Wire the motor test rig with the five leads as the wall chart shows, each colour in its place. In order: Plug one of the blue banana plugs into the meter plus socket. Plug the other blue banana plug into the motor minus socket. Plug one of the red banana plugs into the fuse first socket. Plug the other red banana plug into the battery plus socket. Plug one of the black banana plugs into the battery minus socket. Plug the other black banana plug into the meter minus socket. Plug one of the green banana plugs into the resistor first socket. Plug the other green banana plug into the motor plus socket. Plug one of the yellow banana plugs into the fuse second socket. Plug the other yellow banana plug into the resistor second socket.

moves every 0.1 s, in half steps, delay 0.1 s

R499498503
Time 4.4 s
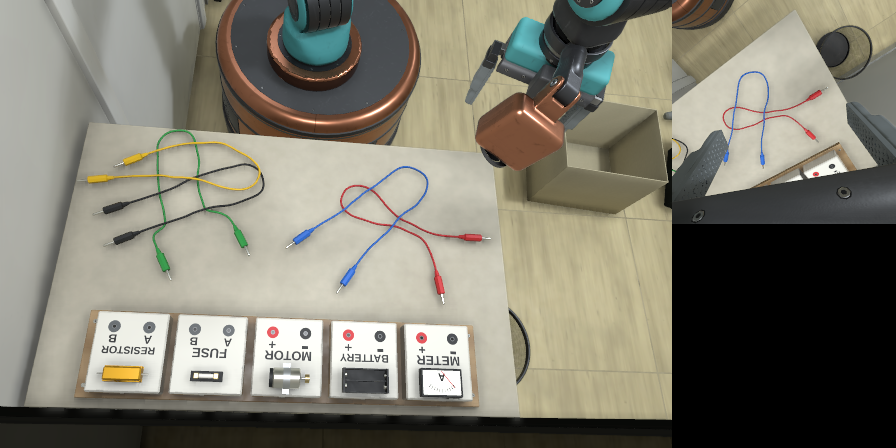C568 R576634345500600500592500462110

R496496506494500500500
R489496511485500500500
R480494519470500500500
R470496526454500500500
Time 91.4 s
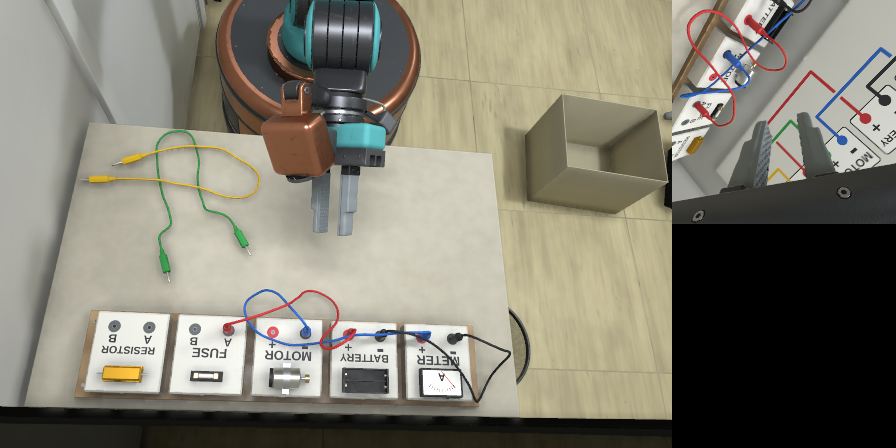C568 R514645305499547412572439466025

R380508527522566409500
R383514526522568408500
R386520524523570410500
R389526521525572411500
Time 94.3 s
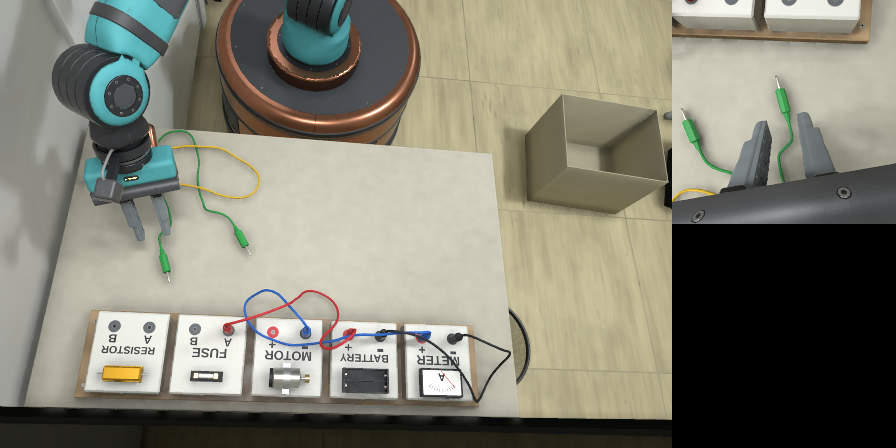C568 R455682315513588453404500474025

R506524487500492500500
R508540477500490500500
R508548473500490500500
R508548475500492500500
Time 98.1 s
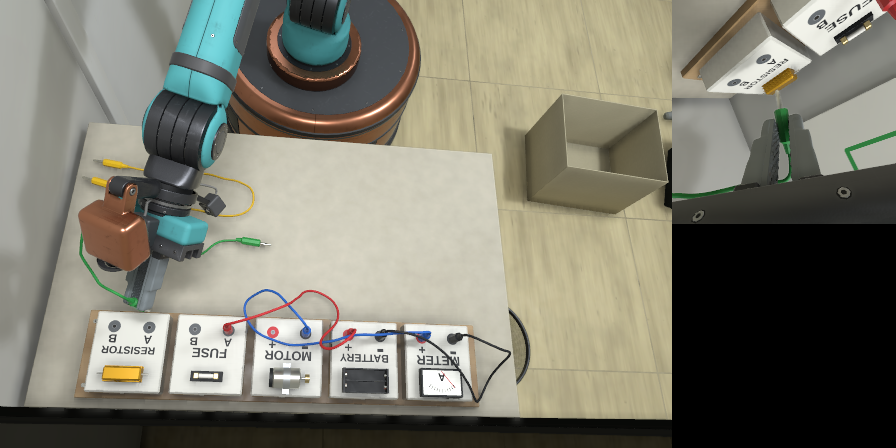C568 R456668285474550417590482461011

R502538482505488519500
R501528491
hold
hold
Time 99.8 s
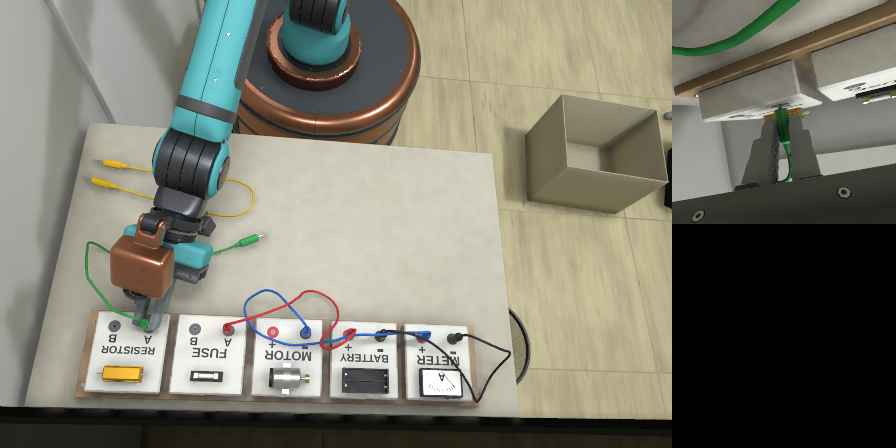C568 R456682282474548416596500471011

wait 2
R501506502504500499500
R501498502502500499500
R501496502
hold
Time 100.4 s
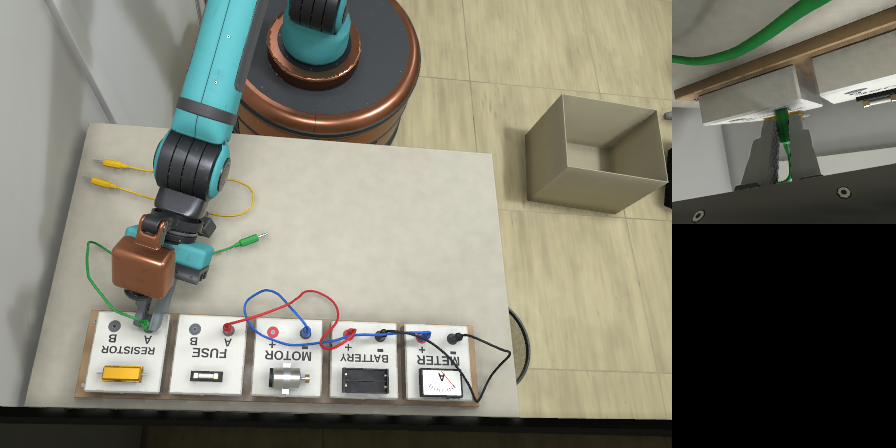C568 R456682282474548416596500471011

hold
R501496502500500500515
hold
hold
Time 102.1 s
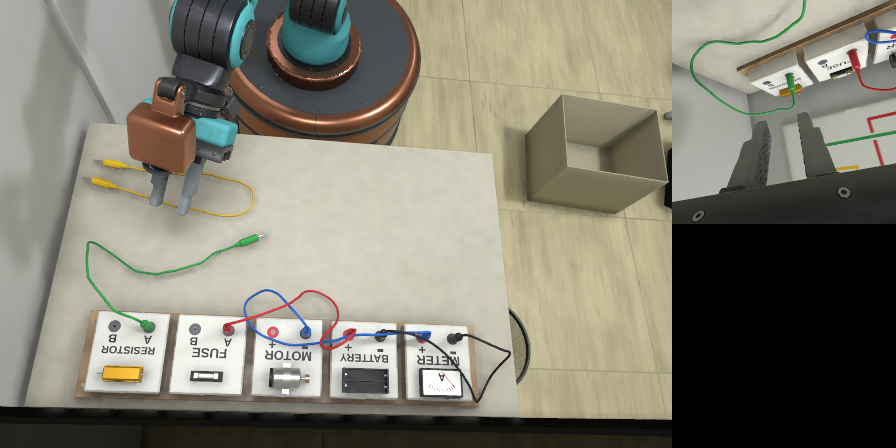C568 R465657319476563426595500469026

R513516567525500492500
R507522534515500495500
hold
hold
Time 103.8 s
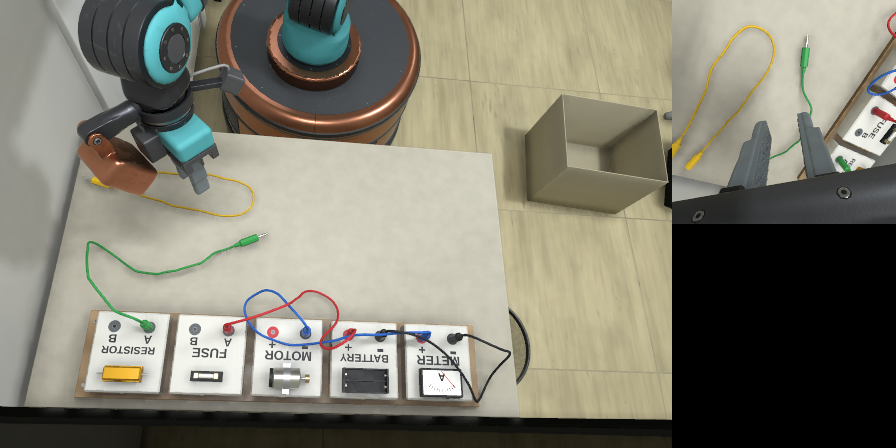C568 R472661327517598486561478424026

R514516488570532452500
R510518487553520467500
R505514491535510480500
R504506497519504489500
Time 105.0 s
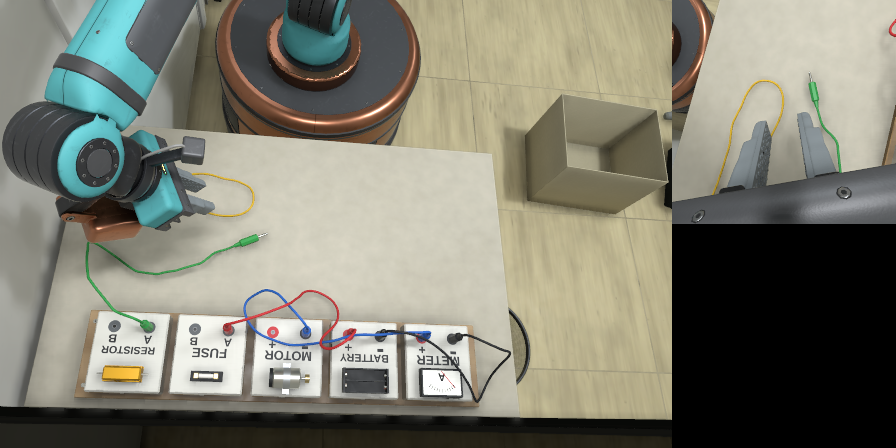C568 R475667324544587520541500409026

R547590469
R554602472
R555604476
R544588489
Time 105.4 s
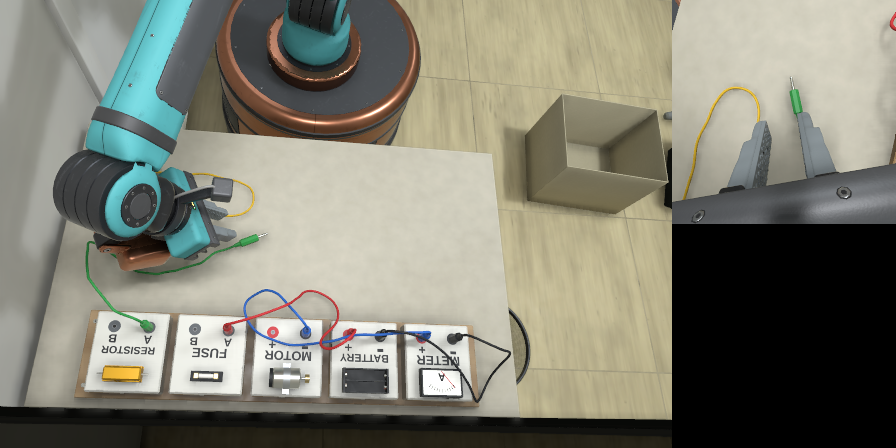C568 R482682319545587520541500409026

R533562500
R522538505
R515524507
R509514504
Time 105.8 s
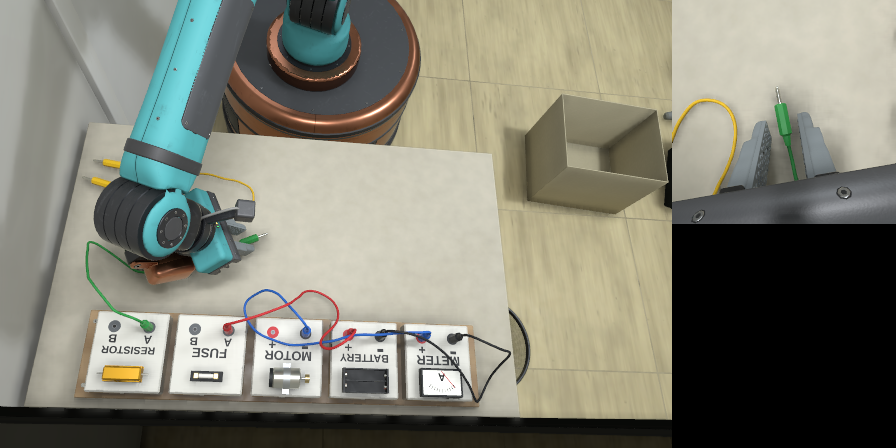C568 R488693318545587520541500409026

hold
R503502503
hold
R501498503500500500474
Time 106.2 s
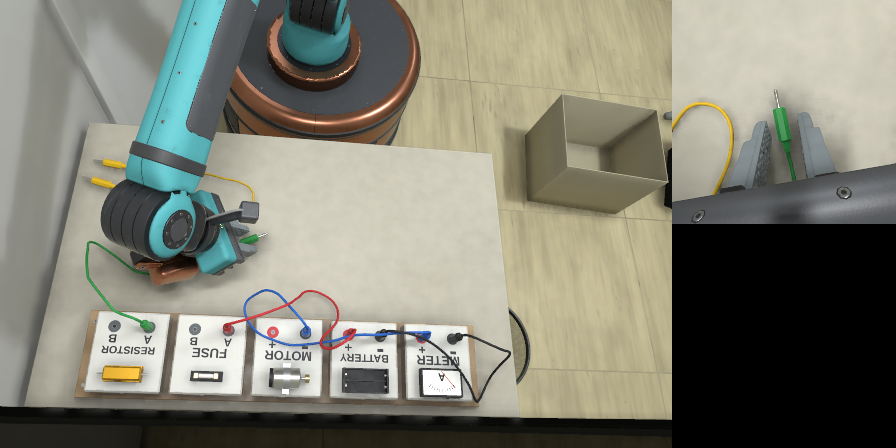C568 R489695318544587520541500409026

hold
hold
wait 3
R499480502497500501500
R500460500490500502500
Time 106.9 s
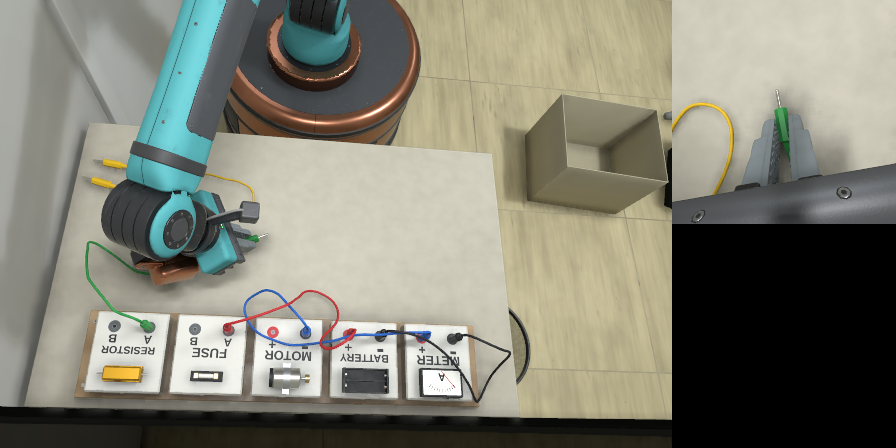C568 R489695318544587520541500409010

R502434496475496511500
R503418488458490521500
R505410474437482533500
R507410461422476542500
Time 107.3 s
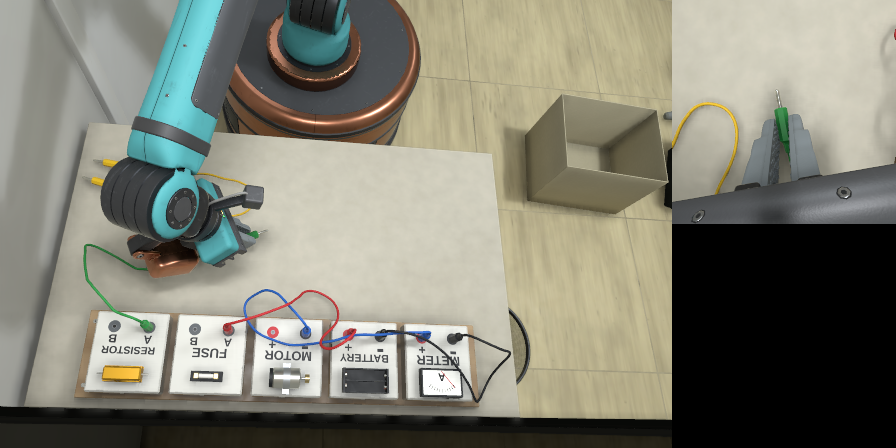C568 R489687317540591511543492410010

R509416448415468550500
R510424441413464555500
R513436433416460561500
R516446429416456565500
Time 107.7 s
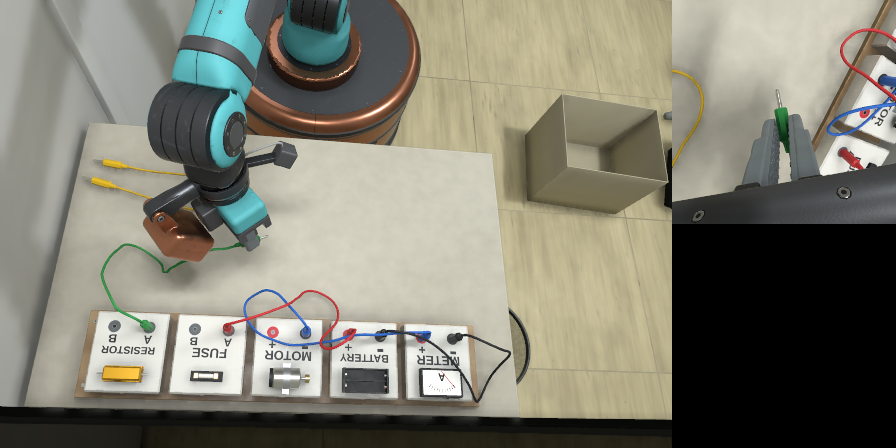C568 R490673310517595474562469428010

R518458425419454569500
R522468423423454570500
R526482420426454573500
R530496419433456571500
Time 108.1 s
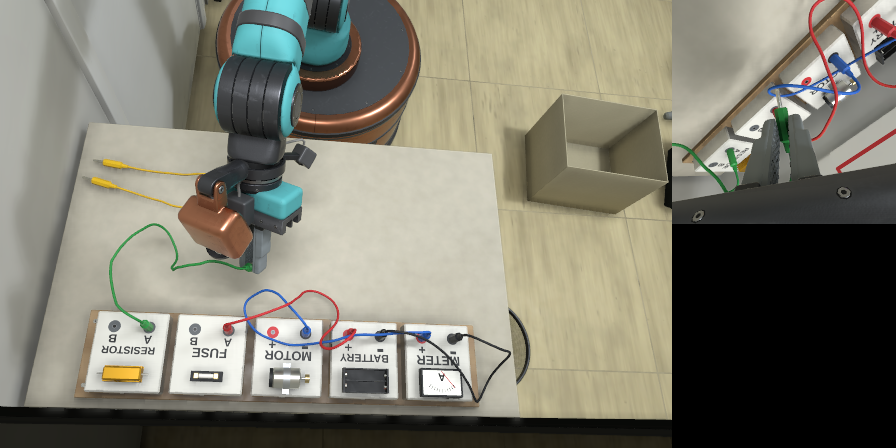C568 R493666298496576435588472461010

R531520422449464557500
R531540431467474541500
R524548449
R518546469495492511500
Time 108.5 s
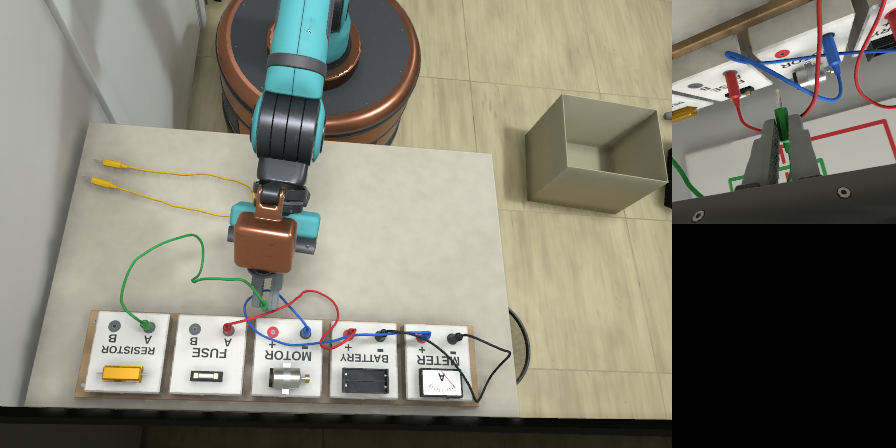C568 R497668285490550414599496487010

R512528485
hold
R504504500
hold
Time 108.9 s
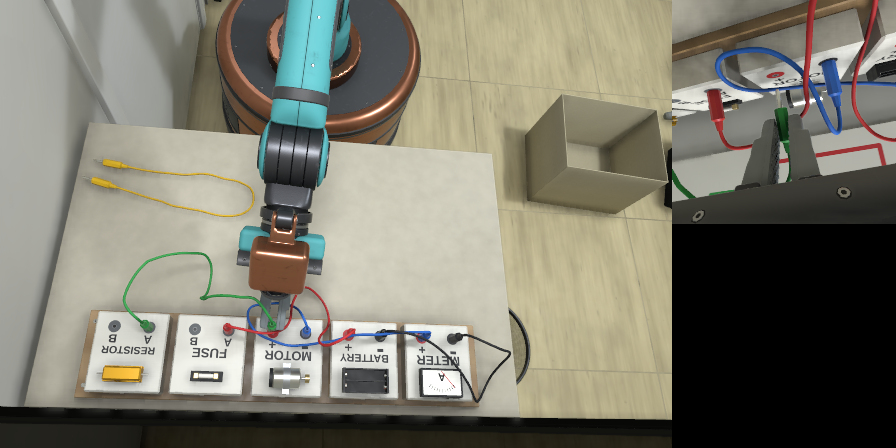C568 R499674280491548413600500490010

R500498502
hold
hold
R500504502
R500510504
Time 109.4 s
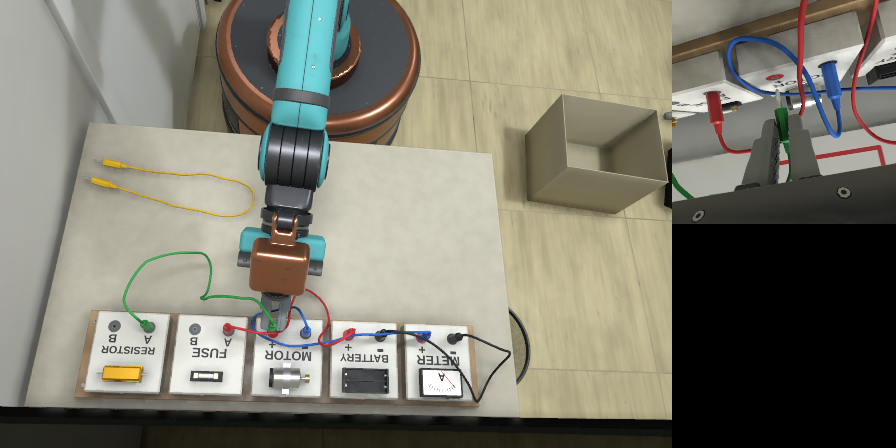C568 R499675280491548413600500490010

R500516504
R500518504
R500518502
R500520502502500500500
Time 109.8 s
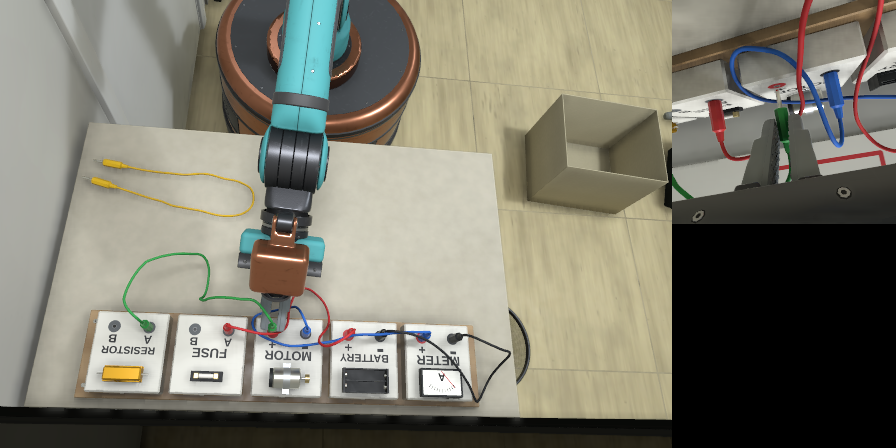C568 R499677281491548413600500490010

R500522502
R500524500502500500500
R500524500502500500500
R500522500504500500500
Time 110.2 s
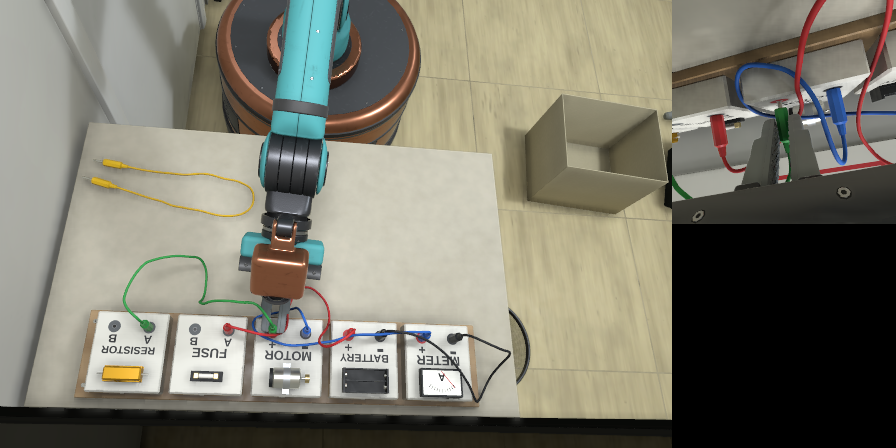C568 R500681281491549413600500490010

R500518500
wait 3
R500504500502500500500
R500496502500500500500
hold
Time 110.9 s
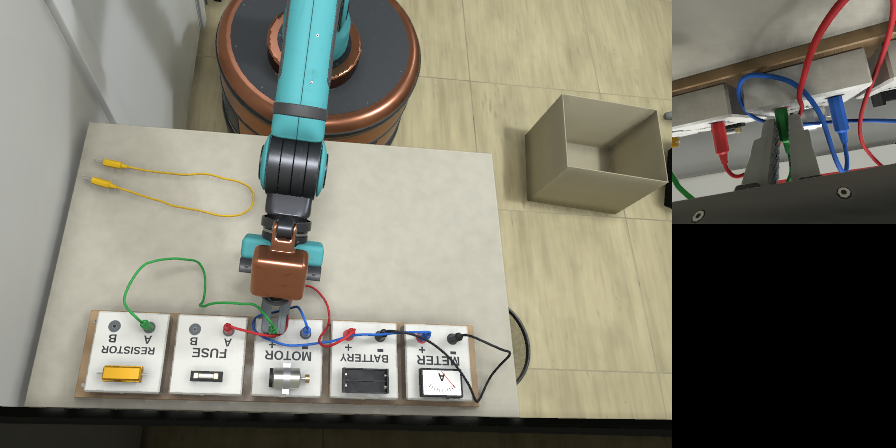C568 R500682281491548413600500490010

hold
hold
R500494502500500500515
hold
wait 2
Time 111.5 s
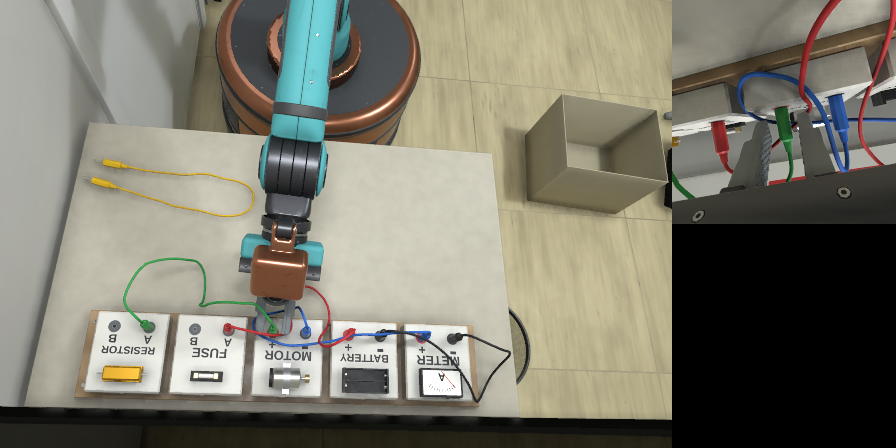C568 R499682281491548413600500490025

R500496504
R502488520
R504474542498500500500
R507454574496500500500
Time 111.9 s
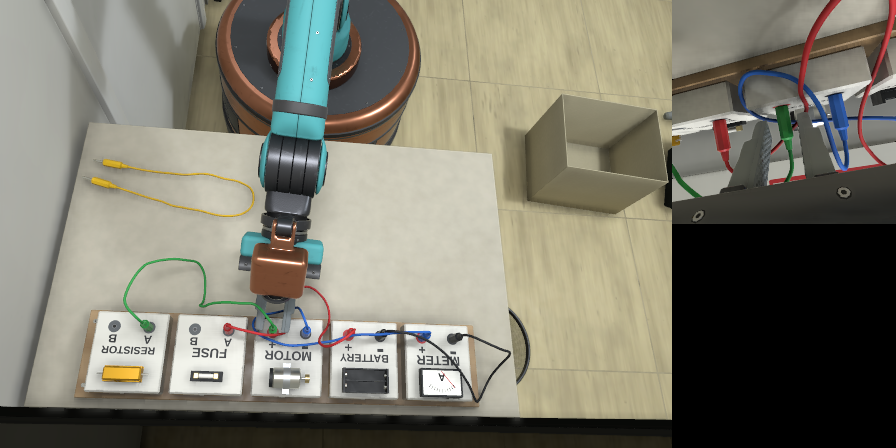C568 R499681282491548413600500490025

R506434602494502501500
R485416618498504500500
R460404624506508499500
R424404620518514496500
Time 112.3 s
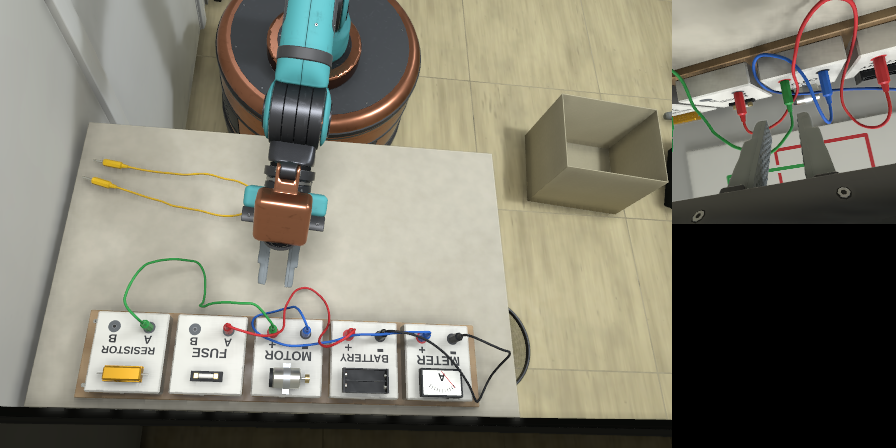C568 R499671298490547412599500489025

R395412615530520495500
R372428612535524493500
R364442613537526492500
R371464609537526491500
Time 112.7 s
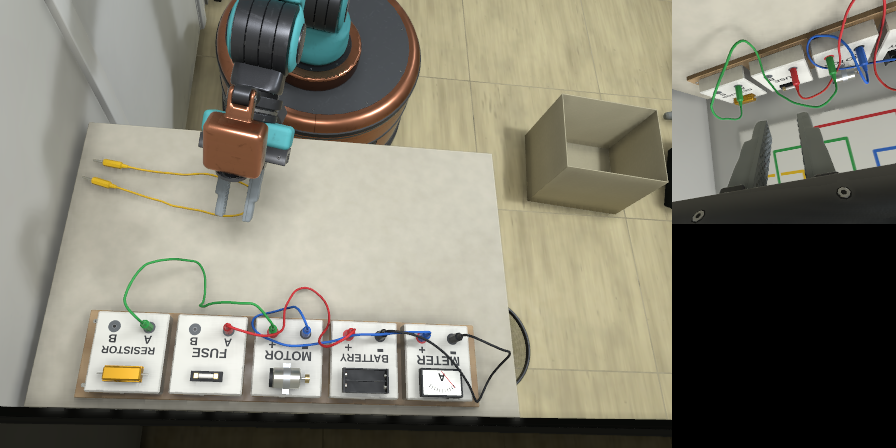C568 R482657316483560421598499479025

R386484601533524492500
R417508574527518493500
R446524548520512496500
R473524526
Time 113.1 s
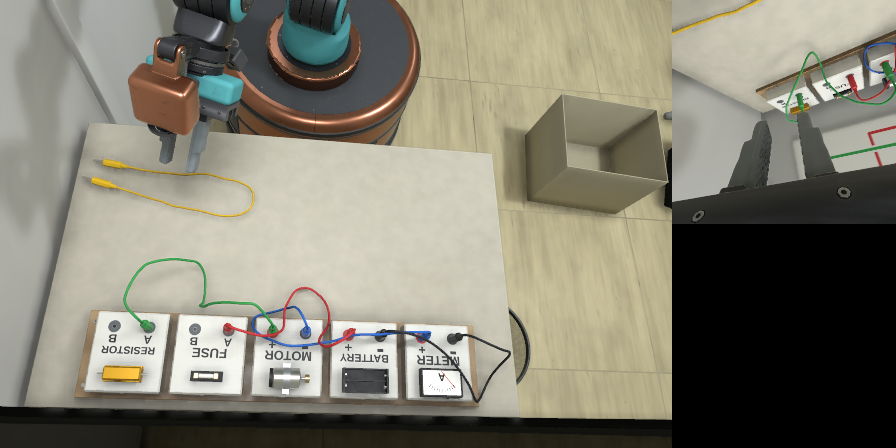C568 R465655331478573435595499467025

hold
R496504506
R499500503502500499500
hold
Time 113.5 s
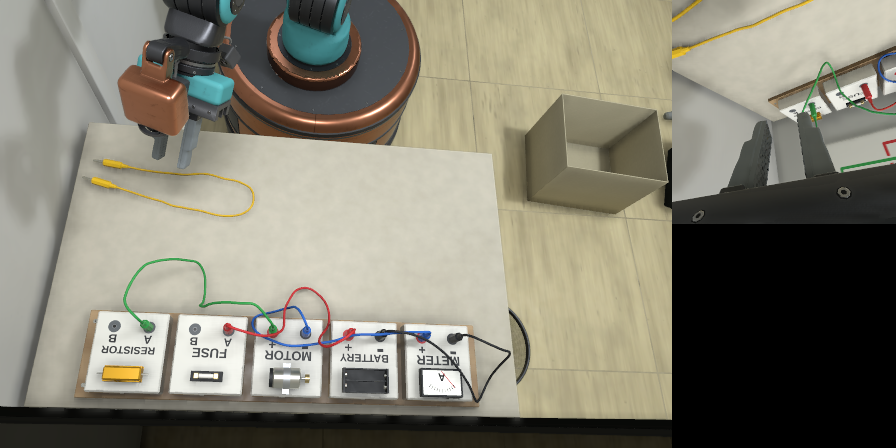C568 R463658333477575438594500466025

hold
hold
R492504503507492508500
R484512504516484515500
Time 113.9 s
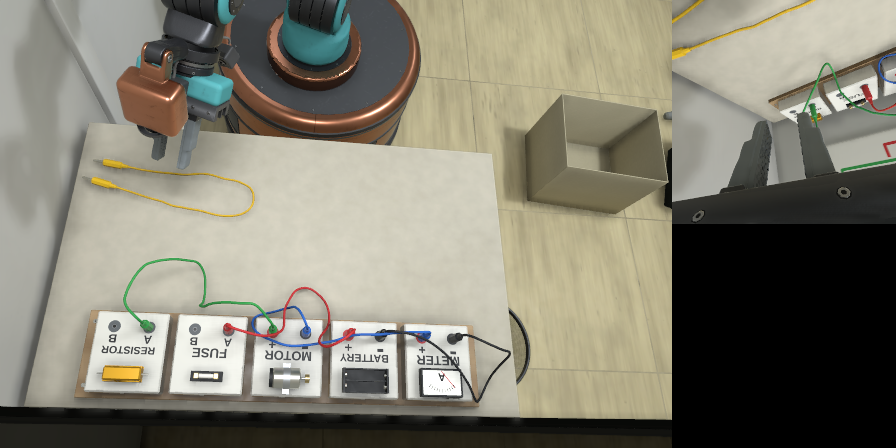C568 R463658333478576439594500466025

R472520506529470528500
R463526508539456538500
R455530510552442546500
R449532512561432551500
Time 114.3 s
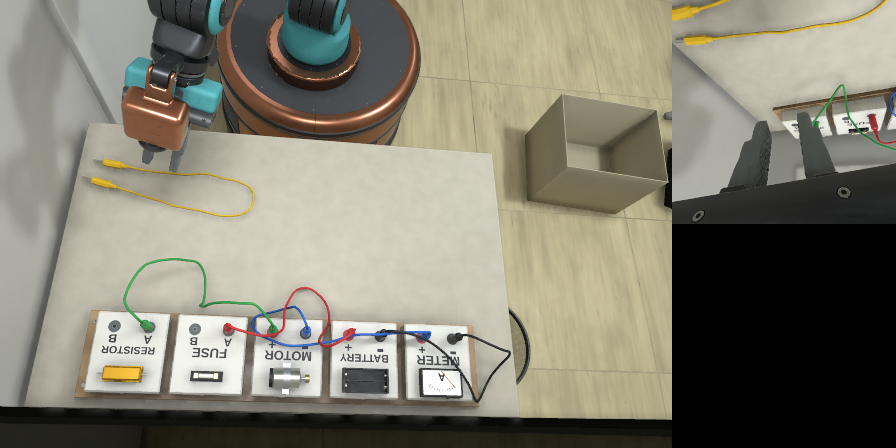C568 R458662334475581448597520485025

R447534513569426552500
R447532516573424548500
R448534517575422544500
R449536518580422539500
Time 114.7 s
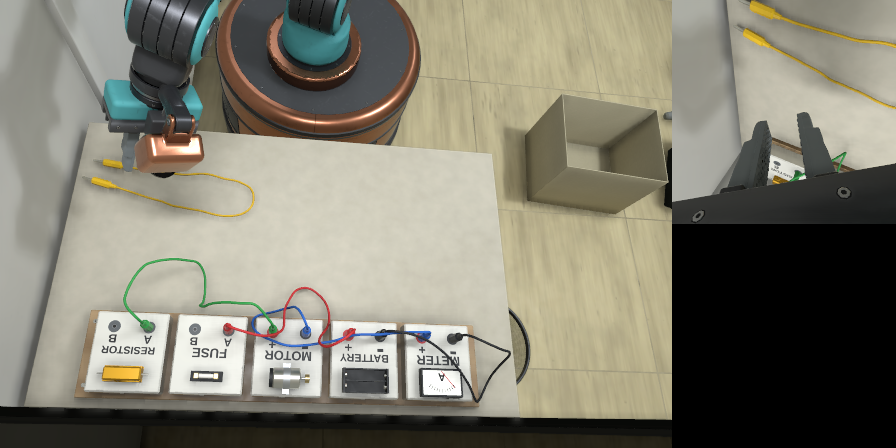C568 R450668336468590469583542537025

R450538516582422534500
R450540514583426528500
R453540513578434521500
R458540513569444514500
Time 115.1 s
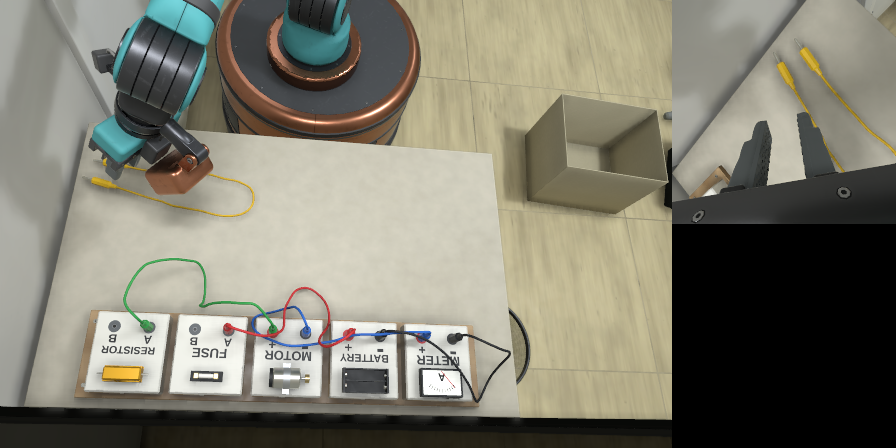C568 R441674338459591495548527583025

R467538510553462507500
R477532507536476503500
R487522504
R492510502509496502500
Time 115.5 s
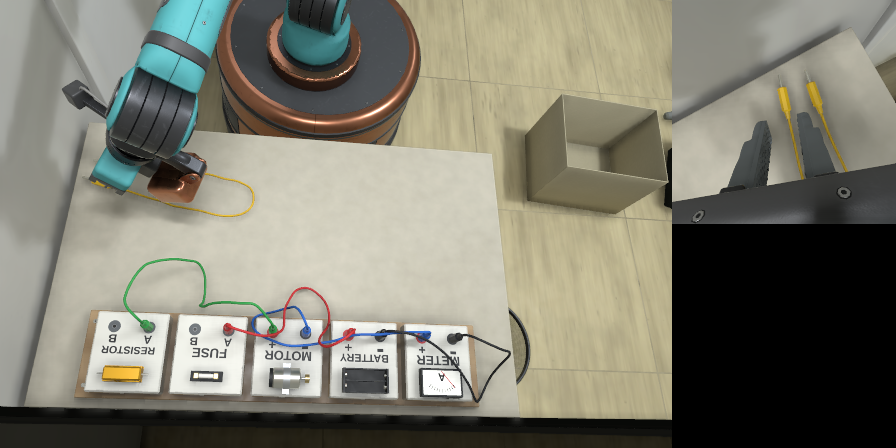C568 R436681339454588512528502596025

hold
hold
R501498502
hold
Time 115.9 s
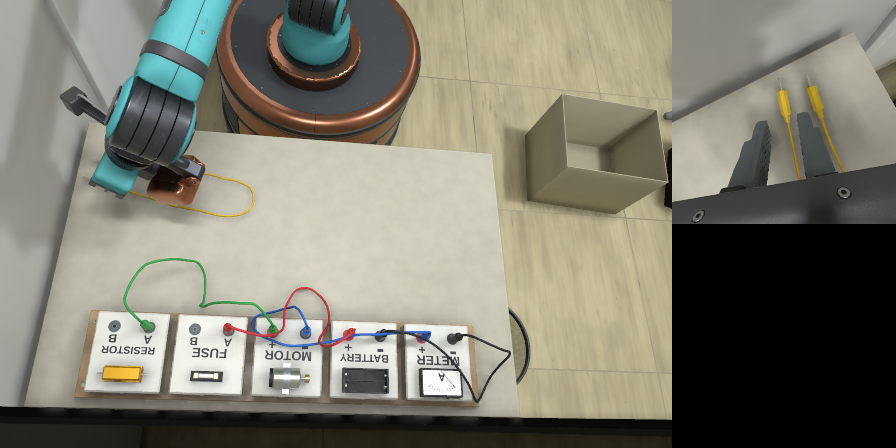C568 R435682340453587513527500596025

R499504502
R491516505
R485532506
R477544508
R475548509
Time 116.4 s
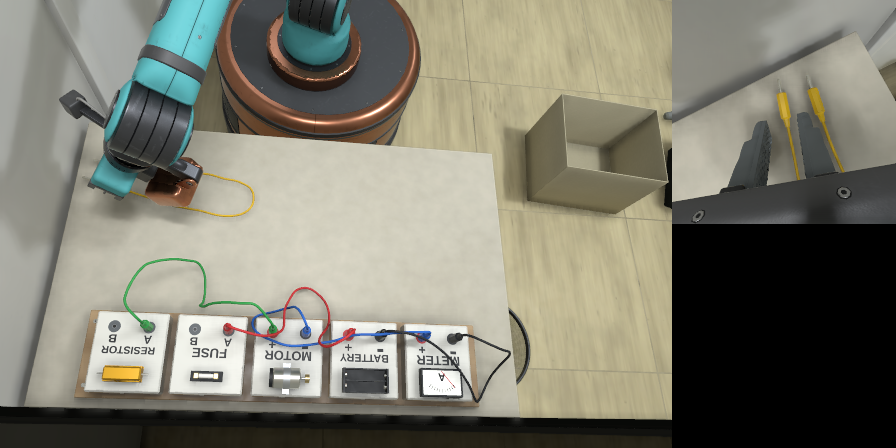C568 R434685340453587513527500596025

R477544508
R481536507
R485528506
R489518505
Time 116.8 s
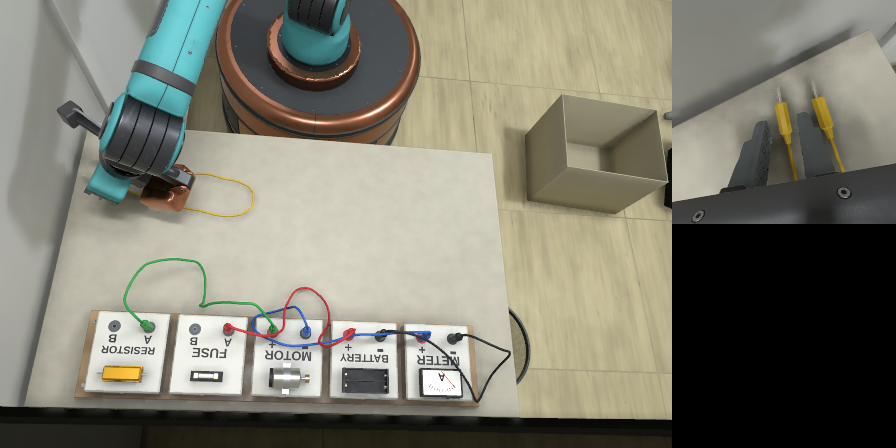C568 R430692341453587513527500596025

R495510504
hold
R501500502
hold
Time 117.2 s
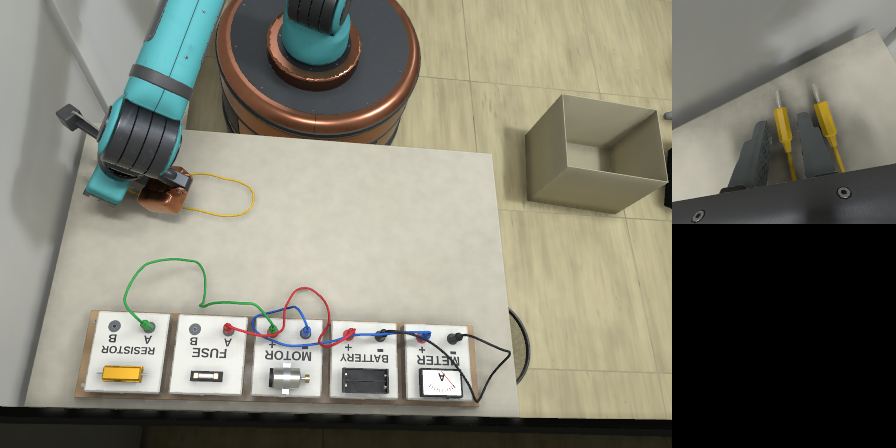C568 R429695342453587513527500596025

R500498500500502500475
hold
hold
R501498502
hold
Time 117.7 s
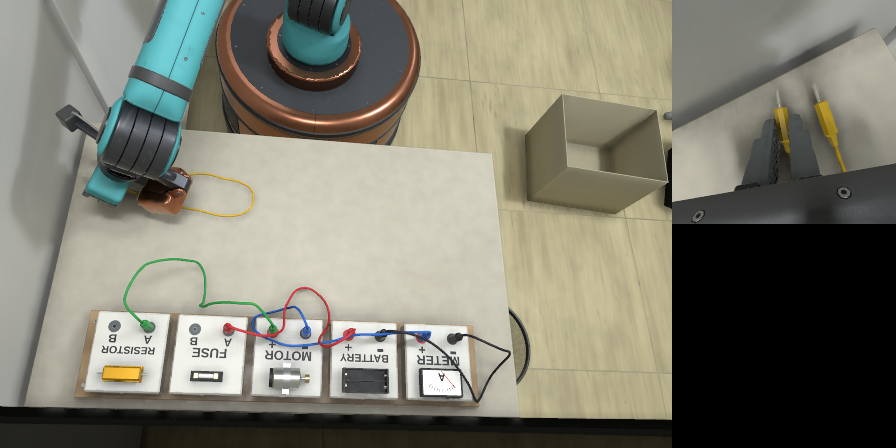C568 R429695341454587514528500596010

hold
R508480500496498501500
R520460496490498503500
R537436485473504501500
R553424473454512498500
R569418457433522492500
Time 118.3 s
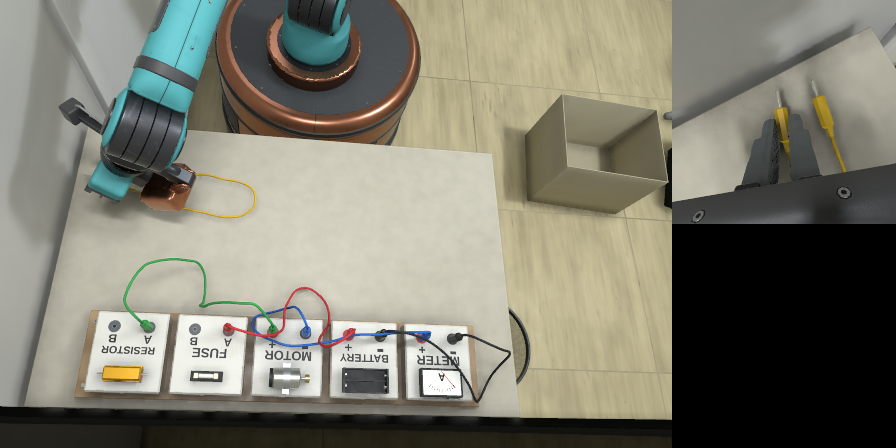C568 R431690340453588509528505596010

R579420444418532486500
R584426432409540477500
R585432423404544469500
R584442416406546460500
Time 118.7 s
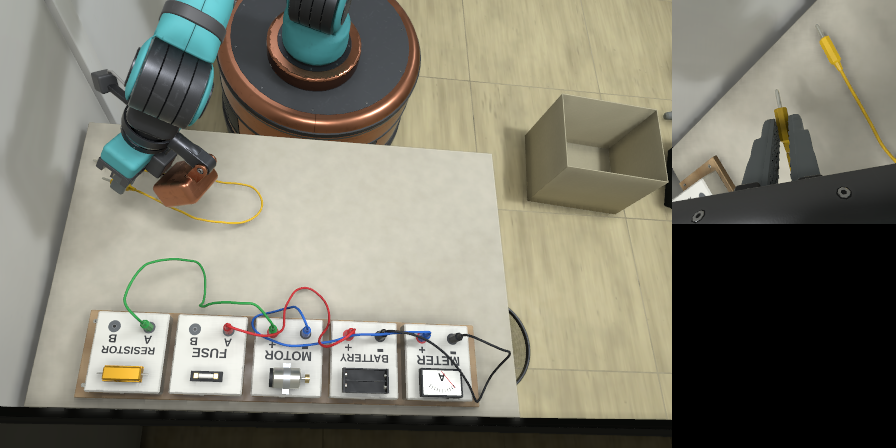C568 R443678332457588480544540581010

R580448412408548452500
R575458408411548446500
R569466404415548440500
R566474401419548435500
